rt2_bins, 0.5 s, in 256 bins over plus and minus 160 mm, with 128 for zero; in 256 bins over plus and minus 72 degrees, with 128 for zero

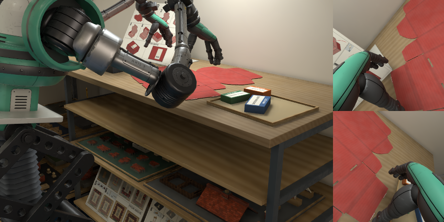R 563 -179 938, -9 1 -100, 98 -18 -9, 96, tips 15 -12 123, 21 106 124, 4 106 125, -13 107 122, -28 104 102. L 704 203 934, -7 10 -99, -98 18 9, 96, tips 15 12 123, 21 -106 124, 4 -106 125, -13 -107 122, -28 -104 102. Base. Camera -378 -1084 1205, 62 71 -32, 75 -66 -1

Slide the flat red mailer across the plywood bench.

0 144 119 61 128 128 134 0 128 128 128 128 128 128 128 128 128 128 128 128 128 128 128 142 115 62 147 125 133 0 128 128 128 128 128 128 128 128 128 128 128 128 128 128 128 128 128 128
